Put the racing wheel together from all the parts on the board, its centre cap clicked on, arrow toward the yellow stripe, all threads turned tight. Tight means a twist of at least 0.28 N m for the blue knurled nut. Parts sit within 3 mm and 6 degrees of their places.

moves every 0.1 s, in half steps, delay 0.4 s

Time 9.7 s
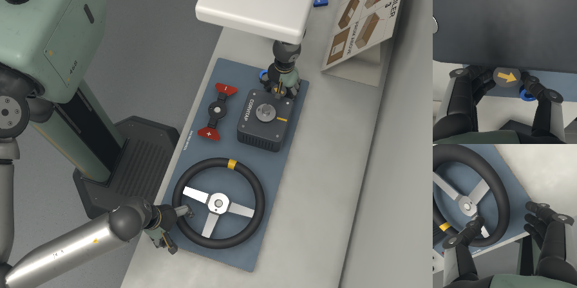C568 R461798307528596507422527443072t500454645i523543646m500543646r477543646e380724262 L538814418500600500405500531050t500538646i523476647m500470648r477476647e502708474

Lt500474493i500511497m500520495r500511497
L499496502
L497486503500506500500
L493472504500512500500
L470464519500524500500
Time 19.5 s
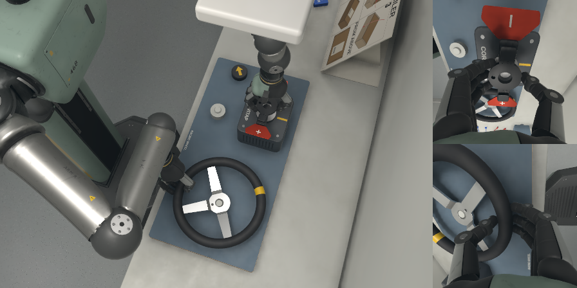C568 R461808338520596480411526537024t500479644i523518646m500520646r477518646e443711286 L525780390498600499595501469054t500537645i523476646m500466647r477472646e503680456

R498500501 L498508501
Rt500499500i500501500m500501500r500501500 L498508501
R498498501t500499500i500501500m500501500r500501500e501492498 L499508502
R496496501t500497500i500503500m500503500r500503500e506482498 L499510502
R497492503t500492500i500508500m500506500r500508500e509478504 L498516501i500510498
R495486505t500489500i500511500m500509500r500511500e509478504 L496520501
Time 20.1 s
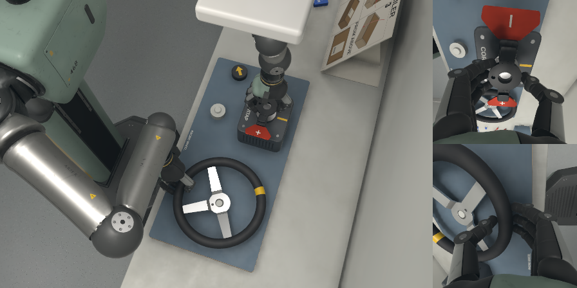C568 R461808338520596480411526537026t500478644i523519646m500522647r477520646e444709287 L525782390497600499595502469054t500537645i523476646m500466647r477472646e503681455

R493476506t500488500i500513500m500511500r500512500e514462506 L496520501
R491468507t500488500i500513500m500512500r500512500e518450512 L498520501
R492464508500500500500t500487500i500512500m500512500r500512500e518444514 L498518501
R492466508t500490500i500510500m500510500r500510500e515446517 L499514502
R491474507e510458514 L498508501
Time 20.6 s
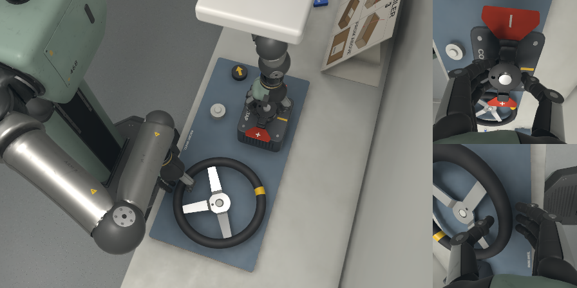C568 R461806339520596480411526537042t500470645i523528647m500529647r477529647e445705288 L525786390498600499595502469054t500537645i523475646m500466647r477472646e504683454

R493484504e507472511 L496504501
R497490503e504480507
Re501492502
hold
hold
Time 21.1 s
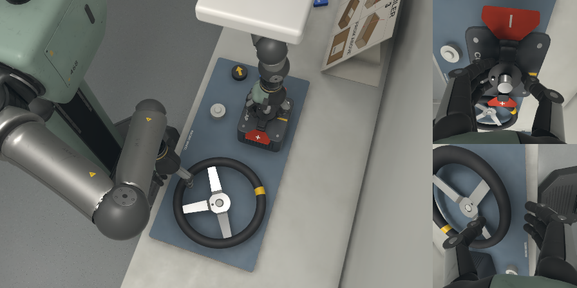C568 R459798340520596480411526537070t500456645i523543647m500543647r477543647e450692292 L525791390498600499595502469054t500537645i523475646m500466647r477472646e504686454

hold
hold
R498500501
hold
R498500499
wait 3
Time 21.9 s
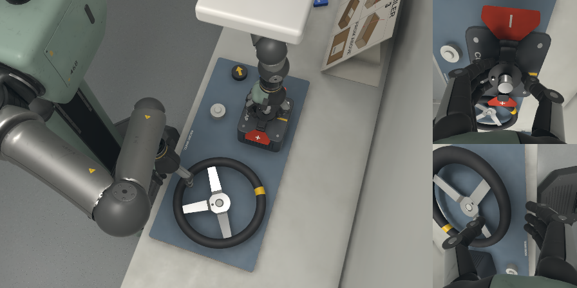C568 R459797340520596480411526537071t500455645i523544647m500544647r477543646e450689294 L525791390498600499595502469054t500537645i523476646m500466647r477473647e504686454

R498496494500492500500 Lt500487498i500505499m500509499r500509498
R500494484501484502500 Lt500499500i500501500m500501500r500501500
R503496466501470502500 L498498501t500501500i500499500m500499500r500499500
R506498453501454504500 L498498501
R507498444501444504500 Li500499500m500499500r500499500
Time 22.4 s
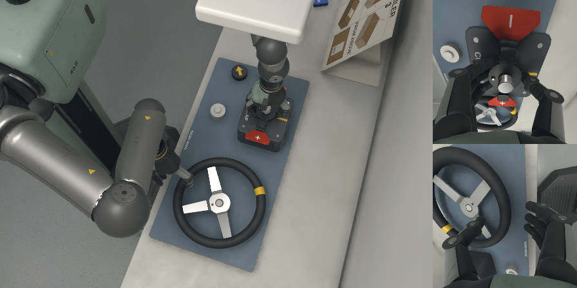C568 R459798340520596481411526536071t500455645i523544647m500544647r477543646e450689293 L525791390498600499595502469054t500537645i523476646m500466647r477473647e504686454

R507498442501442502500e390510410 L498494501t500500499i500498500m500499500r500499500
R508498440500440500500e379522415 L498486501501494498500t500504500i500494500m500495500r500495500
R508498440499438498500 L495474497500486494500t500508500i500487500m500492500r500486500
R508498440499438496500 L483462478499472490500t500510500i500484500m500491500r500485499
R511498441499438496500 L471456456500458485500t500506500m500495500r500490500
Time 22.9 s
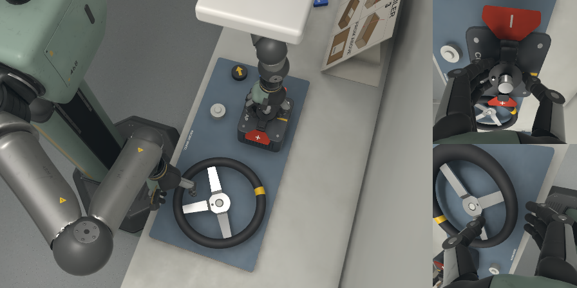C568 R461797329523597489403523501071t500455645i523544647m500544647r477543646e435688277 L525791390498600499595502469058t500540645i523474646m500464647r477471647e504686454

R510500445496442495500e410516473 L456472431500450484500t500501500m500499500r500496500e493484438
R509500450496448493500e422520482 L447494415497446482500e488486412
R504500462498462494500e449512489 L446508411495444481500t500498500e485504400
R504500476499476496500 L446514409492444479500e480520396
R502500493499488498500 L449524414490444480500e467512387
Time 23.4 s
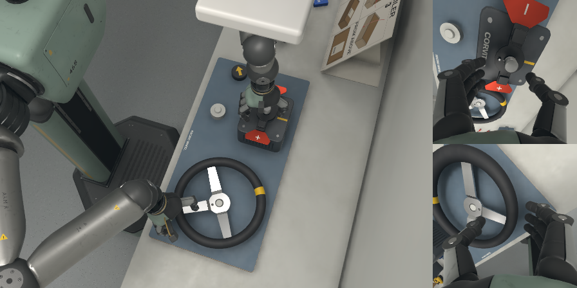C568 R464797312528596502418525449071t500455645i523544647m500544647r477543646e404692260 L521782383507600500600493493075t500548645i523458647m500455647r477456647e504683452

L454532417486446481500e458516387
L469544432486450481500
L482556451487454483500
L497548476489468489500
L505534495492482492500
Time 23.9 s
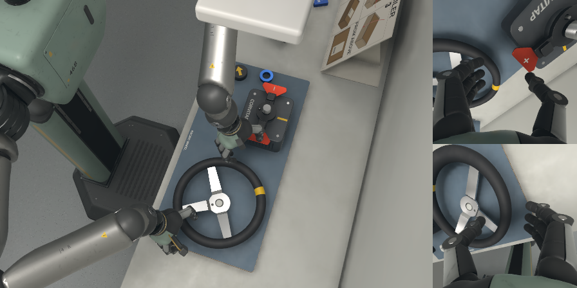C568 R465798304530595508434526430071t500455645i523544647m500544647r477543646e391694258 L507787358525597502587476544073t500546645i523456647m500456647r477456647e498683424

L505516505
hold
L499496502500500500500
hold
hold
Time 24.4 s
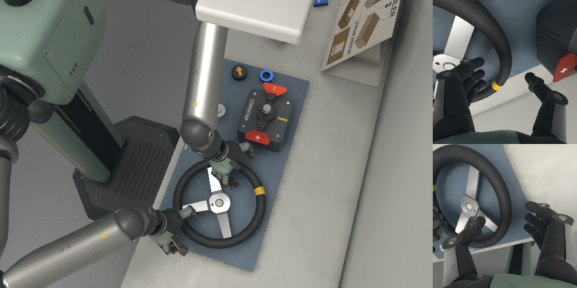C568 R465798305530595508434526430071t500455645i523544647m500544647r477543646e391694258 L505798349536593503566472570073t500546645i523456647m500456647r477456647e491694409

hold
hold
R501498504 L499498504
L500498506
R499498504
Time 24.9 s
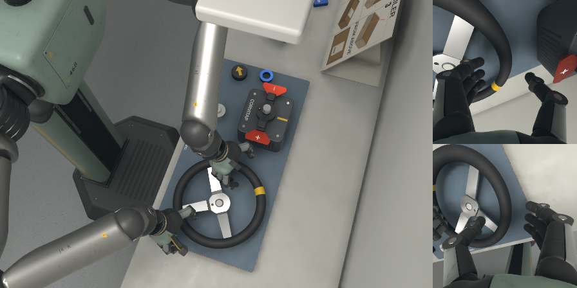C568 R465798304530595508434526430071t500455645i523544647m500544647r477543646e391695258 L505798349536593503566472570073t500546645i523456647m500456647r477456647e491694409

hold
hold
hold
R502510501t500504500i500496500m500497500r500496500 L507512502t500496500i500504500m500503500r500503500
R509524502t500507500i500493500m500493500r500493500 L513524503t500493500i500507500m500507500r500507500
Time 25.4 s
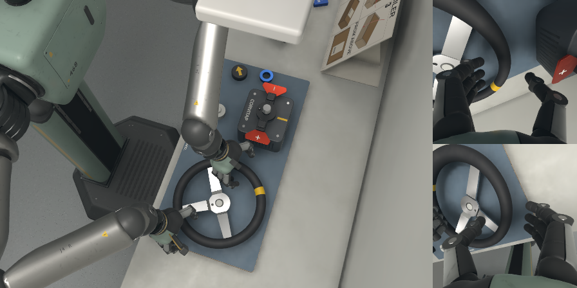C568 R465798305530595508434526430071t500455645i523544647m500544647r477543646e391695258 L506798349536593503566472570073t500546645i523456647m500456647r477456647e491694409

R513534503498498501500t500510500i500490500m500490500r500490500 L517534502500498500500t500490500i500510500m500510500r500510500
R513538503t500512500i500489500m500489500r500489500 L518538503t500488500i500511500m500511500r500511500
R509530504t500512500i500489500m500489500r500488500 L513530503t500488500i500511500m500511500r500511500
R504518505t500512500i500488500m500488500r500488500 L507520504t500488500i500512500m500511500r500512500
R499508504t500512500i500488500m500488500r500488500 Lt500488500i500512500m500512500r500512500
Rt500512500i500488500m500488500r500489500 Lt500488500i500512500m500512500r500512500
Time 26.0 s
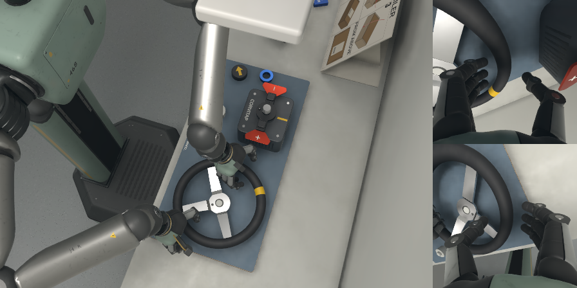C568 R468804305529595508435526429057t500462645i523536647m500536647r477536647e395696258 L509804349536593504565472570058t500539645i523464647m500463647r477463647e491697409

Rt500503499i500498499m500498499r500498499 L499498502t500497500i500500499m500501500r500501500
Rt500507497i500498498m500496498r500497498 Lt500497498i500501498m500500498r500502498
Rt500515493i500494497m500492496r500493497 Lt500490495i500505497m500504497r500506497
Rt500521491i500490497m500488496r500490497 Lt500481491i500511497m500510496r500512496
Rt500519492i500490497r500490497 Lt500482492i500511497m500510497r500512496
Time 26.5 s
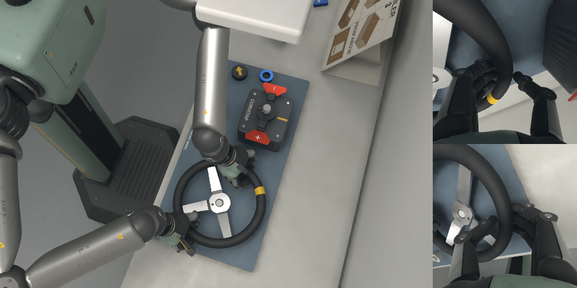C568 R468808305529595507434526429025t500478645i523520647m500521647r477519647e398698259 L510808349536593504565472570026t500523645i523479647m500479647r477477648e490701408

Rt500520492i500488497m500486496r500488497 Lt500481492i500513497m500512497r500515496
Rt500520491r500487496
Lt500481492
R499494502i500488496m500486496r500488496 Li500512496
R499492502
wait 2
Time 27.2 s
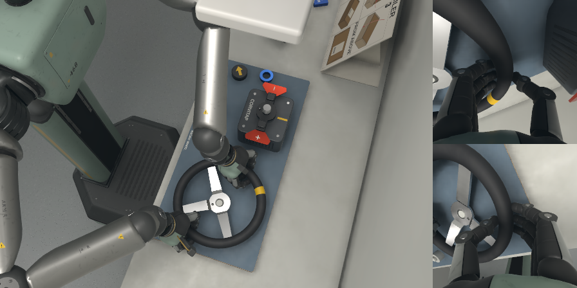C568 R469808305529595507434526429022t500481643i523519646m500521646r477518646e398699259 L510809349536593504565472570022t500520643i523481646m500480646r477478646e490701408

hold
R497482505 L499484504
R496464509500502500500 L501468504500502500500
R494438516500508500500e495474497 L505440505500506500500
R493416527500512500500e500466500 L513418509499510498500
R502408545499514498500e522458506 L525410522499514498500
R511418563500516500500 L533420538500516500500
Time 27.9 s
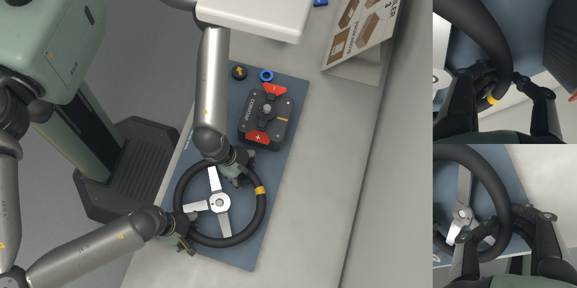C568 R469807305529595507434526429022t500481643i523518646m500521646r477518646e398698259 L510808349536593503566472570022t500520643i523481646m500480646r477478646e491700409

R524430579500518500500 L547430551500516500500
R529444590500518500500 L552446560500516500500
R532454595500518500500 L554454566500516500500e519460578
R531458597500518500500e612462569 L552458567500516500500e515464577
R531462597500518500500e607464578 L550462567499516498500e511472576
